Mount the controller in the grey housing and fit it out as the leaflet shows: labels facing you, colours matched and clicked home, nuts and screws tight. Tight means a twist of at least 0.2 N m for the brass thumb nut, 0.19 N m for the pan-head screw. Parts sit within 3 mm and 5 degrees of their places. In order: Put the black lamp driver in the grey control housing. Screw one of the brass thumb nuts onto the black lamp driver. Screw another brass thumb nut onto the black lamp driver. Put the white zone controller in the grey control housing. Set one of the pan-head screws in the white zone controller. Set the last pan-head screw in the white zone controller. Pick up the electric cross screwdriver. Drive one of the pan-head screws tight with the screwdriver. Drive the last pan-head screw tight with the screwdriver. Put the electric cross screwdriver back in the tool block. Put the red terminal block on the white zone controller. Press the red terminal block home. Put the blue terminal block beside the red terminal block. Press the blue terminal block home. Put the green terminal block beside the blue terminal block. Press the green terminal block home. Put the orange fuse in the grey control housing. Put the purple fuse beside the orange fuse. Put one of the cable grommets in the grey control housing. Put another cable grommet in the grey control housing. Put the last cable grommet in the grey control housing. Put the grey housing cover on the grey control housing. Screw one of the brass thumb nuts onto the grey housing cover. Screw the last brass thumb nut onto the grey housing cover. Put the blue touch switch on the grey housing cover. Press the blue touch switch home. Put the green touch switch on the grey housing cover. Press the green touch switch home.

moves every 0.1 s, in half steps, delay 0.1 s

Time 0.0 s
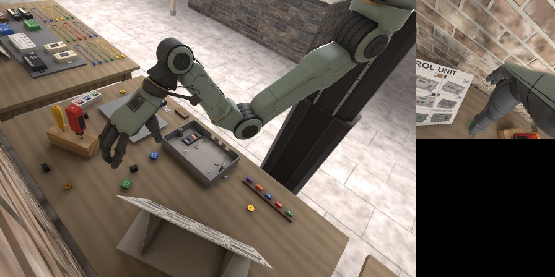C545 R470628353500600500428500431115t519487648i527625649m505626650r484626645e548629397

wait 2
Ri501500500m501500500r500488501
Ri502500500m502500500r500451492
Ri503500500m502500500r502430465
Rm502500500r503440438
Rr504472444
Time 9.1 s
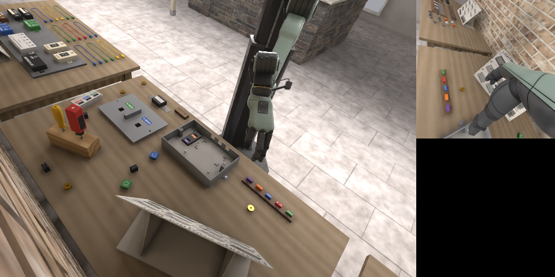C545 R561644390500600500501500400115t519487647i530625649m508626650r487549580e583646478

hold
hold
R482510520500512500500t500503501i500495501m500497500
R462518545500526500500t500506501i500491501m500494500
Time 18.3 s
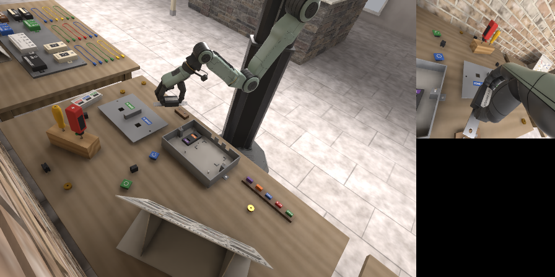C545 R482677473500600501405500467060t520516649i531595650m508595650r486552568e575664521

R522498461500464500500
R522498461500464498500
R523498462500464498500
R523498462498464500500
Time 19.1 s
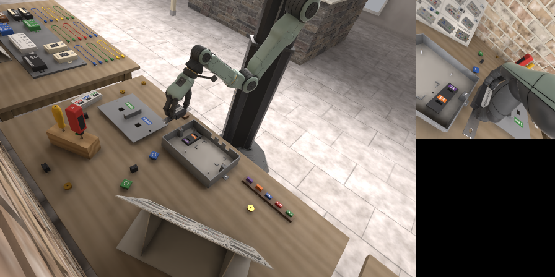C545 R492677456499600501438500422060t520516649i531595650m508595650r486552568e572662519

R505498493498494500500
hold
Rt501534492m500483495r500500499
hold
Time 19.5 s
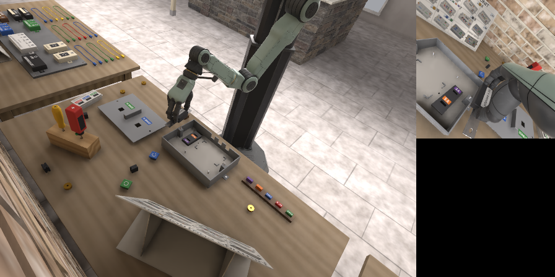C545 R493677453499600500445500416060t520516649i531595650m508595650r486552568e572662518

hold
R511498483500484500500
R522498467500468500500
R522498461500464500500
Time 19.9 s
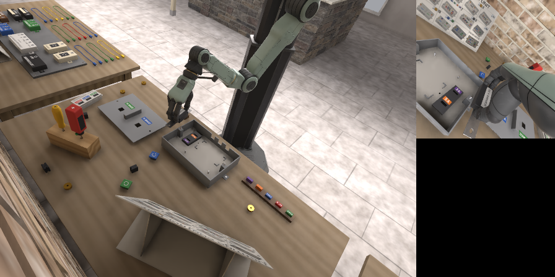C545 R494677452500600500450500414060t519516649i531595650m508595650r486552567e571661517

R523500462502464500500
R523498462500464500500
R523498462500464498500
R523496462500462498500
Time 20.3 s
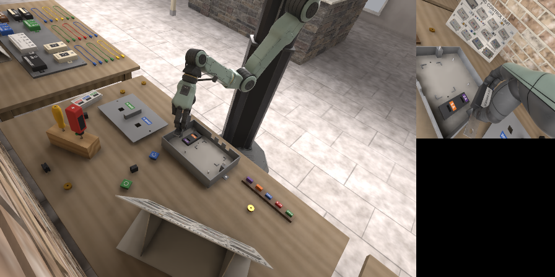C545 R499677443499600500476500403060t519516649i531595650m508595650r486552567e568658513

R523498462500462500500
R522498461498464500500
R525498462498464500500t503535493
R523496462500464500500
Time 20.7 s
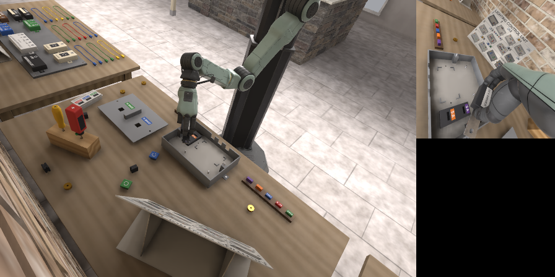C545 R504677434500600500505500400060t519516649i531595650m508595650r486552567e564654508

R523498462500464500500
R523498462500464498500
R525498462500464498500
R524498460500464500500
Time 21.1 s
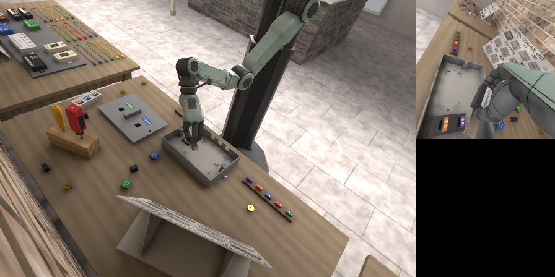C545 R509677426500600500533500405060t520516649i531595650m508595650r486552567e560648501

R522502461500464500500
R523510462500464500500
R523520464498466500500
R522542467498468500500
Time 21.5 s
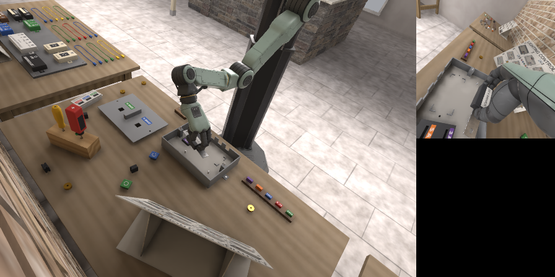C545 R514678417500600501558501419060t520516649i531595650m508595650r486552567e556641493

R517562472500474500500
R509564484500486500500
R501554496
R500530502
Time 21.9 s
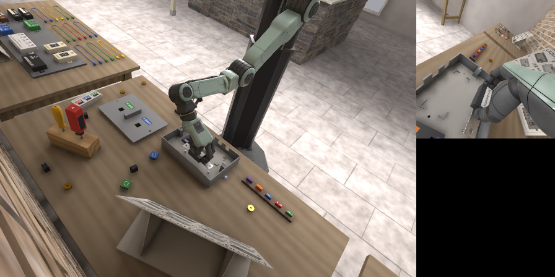C545 R518691411500600501573500431060t520516649i531595650m508595650r486552567e555635486

hold
hold
hold
hold
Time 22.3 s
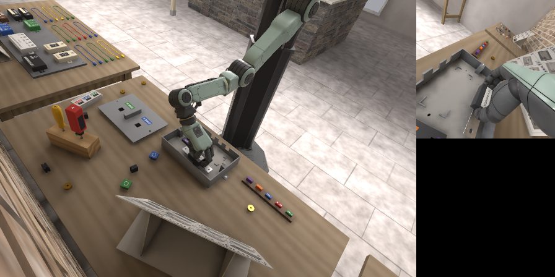C545 R518695411500600500572500431060t520516649i531595650m508595650r486552567e555635487

hold
hold
R500500502
R502504502498498502500
R502508502496498503500
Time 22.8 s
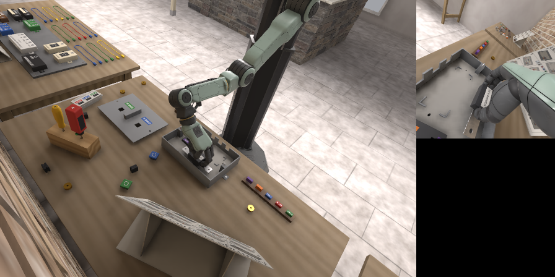C545 R518695411500600500572500431060t520516649i531595650m508595650r486552567e555635487

R502510502
R500510502
R500510500
R500510500t504535493i498482497
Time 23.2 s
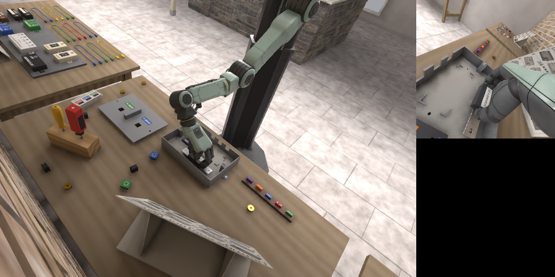C545 R518698411499600499573500432060t520516649i531595650m508595650r486552567e556637488

R502510500
R502510500
R500510500
R500508500
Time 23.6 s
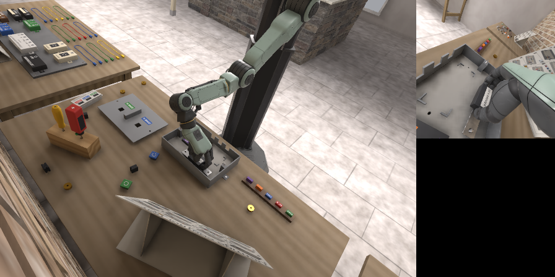C545 R518700411499600499573500432060t521516649i530595650m508595650r486552567e556636487

R500508502
R500508502
hold
R500498500
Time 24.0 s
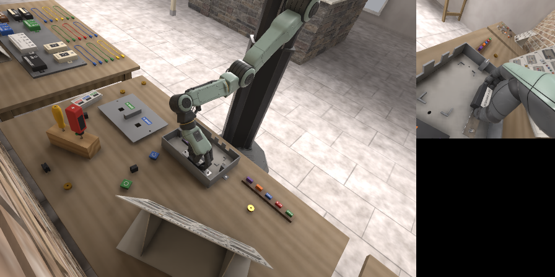C545 R518701411498600498573500432060t521516649i530595650m508595650r486552567e556636487

hold
hold
hold
hold
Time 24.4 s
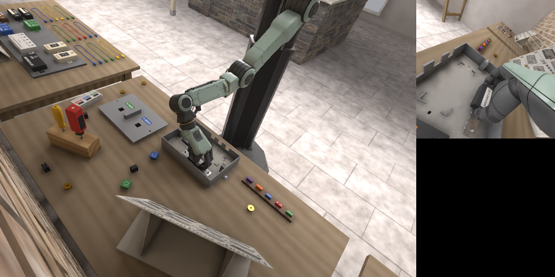C545 R518701411499600499573500432060t521516649i530595650m508595650r486552567e556636487

hold
R500500500t501520497i499490499m500491498
Rt500502500i500499500m500499500
Rt500499500i500501500m500501500
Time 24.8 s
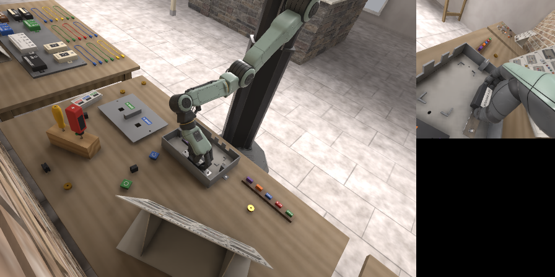C545 R518701411499600499573500432061t521515649i530595650m508595650r486552567e556636487

hold
Rt500500499i500501500m500501500
Rt500499500i500501500
Rt500496500i500504500m500504500
Rt499493500i500508500m500509500r500498505
Rt499494500i500508500r501497508
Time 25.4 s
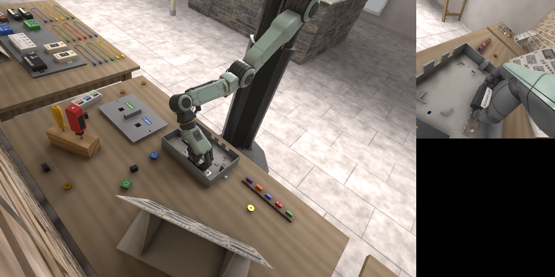C545 R518701411499600498573500432069t521511649i531599650m508599650r486552567e556636487

Rt499497500i500504500m500504500r501498509
Rr500499507
Rr500500505
hold
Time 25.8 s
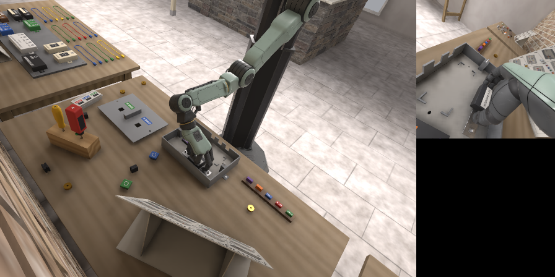C545 R518701411499600498573500432079t520507649i531605650m508605650r486549577e556636487

Rt500501500
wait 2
R500488502
R500464502
R500450500
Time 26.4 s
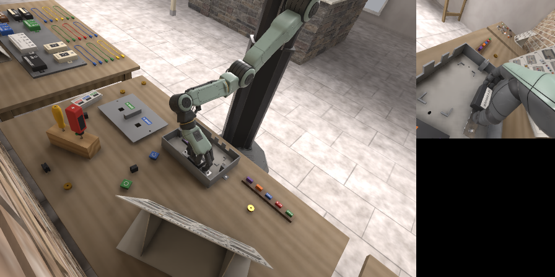C545 R518700411499600498573500432078t520507648i531605650m508605650r487549579e556636488

R500452500
R502466500
R500484500
R500496500
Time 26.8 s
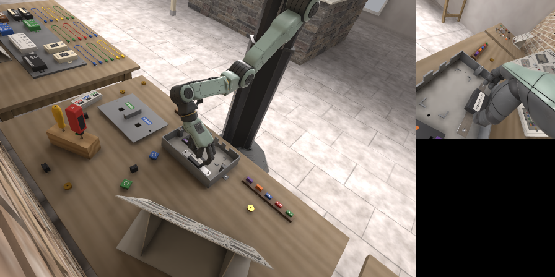C545 R518690411498600498573500432078t520507648i531605650m508605650r487549579e556637488

hold
hold
hold
Rt500496501i498505501m499489498
Rt500489501i494511501m498463480
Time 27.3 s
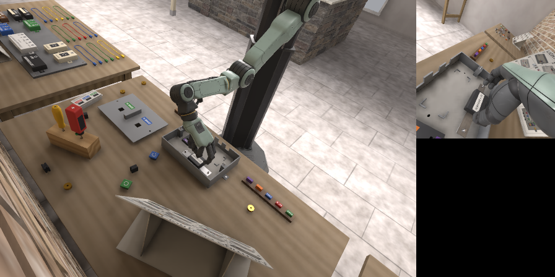C545 R518690411499600499573500432078t520507649i531605650m508605650r487549579e556637488

Rt500483500i493517499m499453458
Rt500484498i493511498m501463446
Ri494508498
Rm501496482
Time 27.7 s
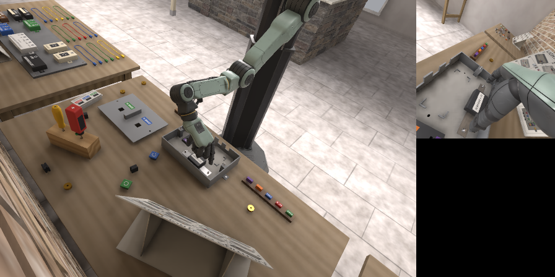C545 R518690411499600499573500432079t520489648i522622649m507554600r487549579e556637488

Rm500499494
hold
hold
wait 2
R525484491500510500500t500507501i500493501
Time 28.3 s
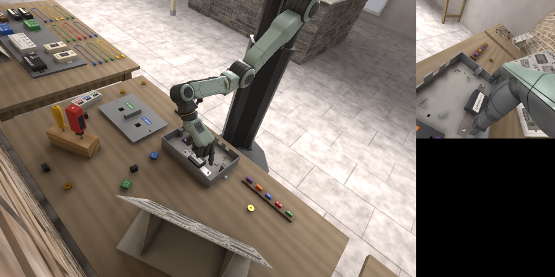C545 R518690411499600499573500432082t520487647i520625648m508552590r487549579e556637488

R549472479500520500500t500510501i500489501
R570476471500528500500t500513501i500488501
R581488467500534500500t500511500i500489500
R585496466500534498500t500511500i500490500
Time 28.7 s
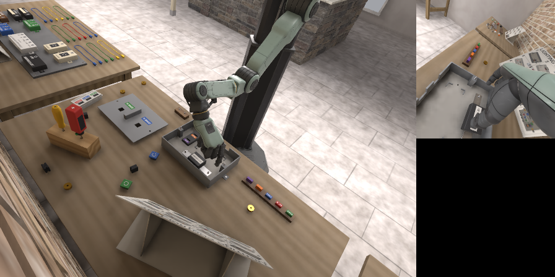C545 R530685406498600499560500420064t520499649i520613650m508552589r487549579e564644489

R583500466500534498500t500511500i500489500
R580500463500534498500t500511500i500489500
R577500457500534498500t500511500i500489500
R569500449500534500500t500510500i500489500
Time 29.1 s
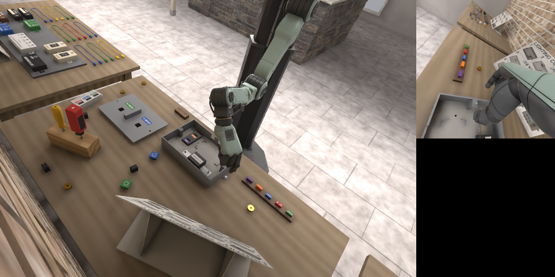C545 R548685398499600500537500407044t520512649i520599650m508552589r487549579e578653492

R563500442500534500500t500510500i500489500
R555500433498534500500t500509500i500495500
R548500427498534500500t500508500i500496500
R545502423498534500500t500502500i500497500
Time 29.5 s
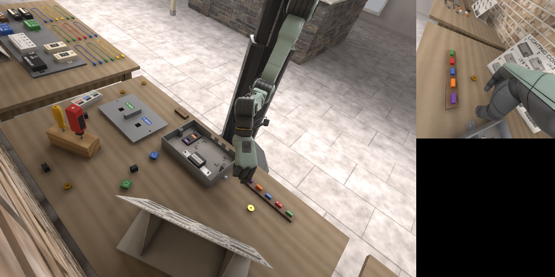C545 R561685384499600500511500401027t520524649i520588650m508552589r487549579e587655488

R545506423498534500500t500502500
R544518425498534500500t500505499i500494499m500500499
R539530433500530500500t500501500i499500500m500501500
R527540453498520500500t500502500i500498500
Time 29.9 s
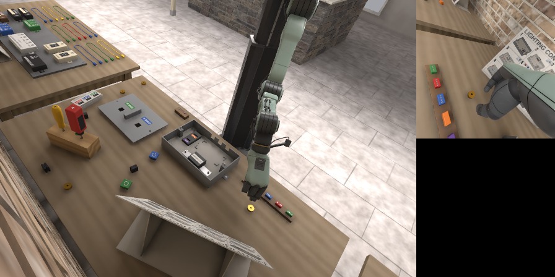C545 R571688367500600501485501401020t520528648i520584649m508552589r487549579e594650479

R513542475498510500500t500508499i501493499m500500498r500500498
R505528493498504500500t500501500i500499500m500500501r500499500
Rt500498500
Ri499504501
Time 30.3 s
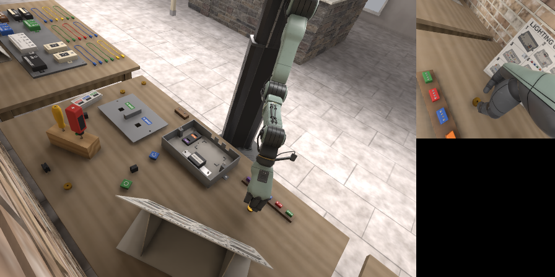C545 R573695362500600500477500403016t520532648i520582649m508552588r487548579e597647475

Rr500500501
R498502500
Rt500499500
hold
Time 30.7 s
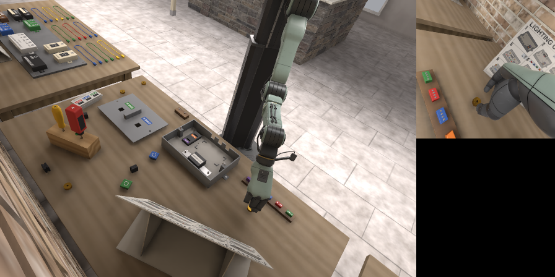C545 R573695362500600500477500403021t520528648i520585650m508552590r487548580e597648476

hold
R500518500
R498538498500502500500
R498542498
R498532500
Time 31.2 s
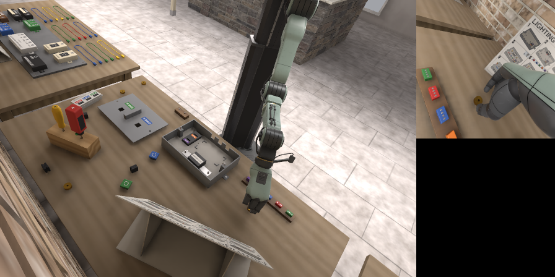C545 R573699362500600500477500403022t520528648i520585650m508552590r487548580e597648476

R500524500
R500520500
R500510500
hold
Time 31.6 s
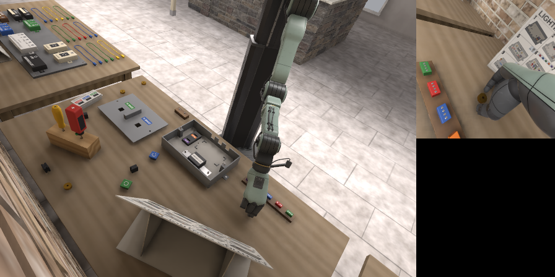C545 R573705362500600500477500403022t520528648i520585650m508552590r487548580e597648476

hold
Rt500503500i500497500
Rt500504500i501495500
hold
Rt500504500i501495500
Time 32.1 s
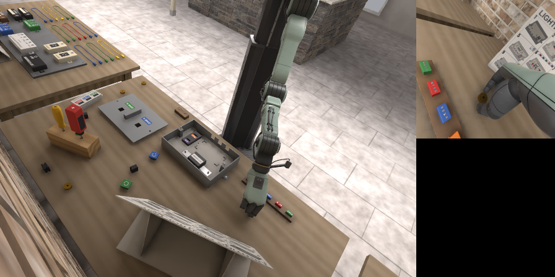C545 R573706362500600500477500403017t520531648i520582650m508552590r487548580e597648476

Ri500495500
Rt500503500i500495500
Rt499503500i500494500
Rt500503500i501494500
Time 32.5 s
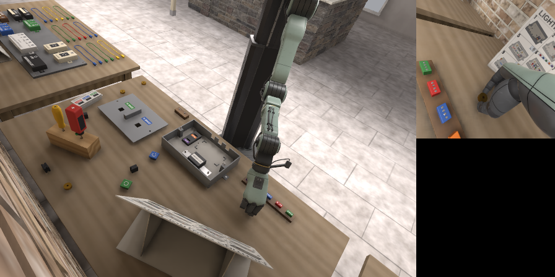C545 R573706362500600500477500403012t520534648i521577650m508552590r487548580e597648476

Rt500499500i500498499
Rt501504499i501494498m500500499r500500499
Rt501510498i501490497m500499496r500500496
Rt501513497i502488497
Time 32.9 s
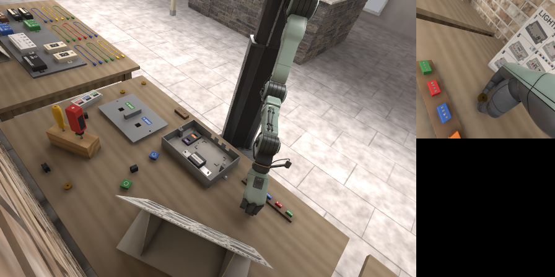C545 R573706362500600500477500403011t520534648i521575650m508553589r487548579e597648476

Rm500500496r500500496
Rt501513497i502487497m500500496r500500497
Ri502487496m500500496r500500497
Rm500500496r500500497
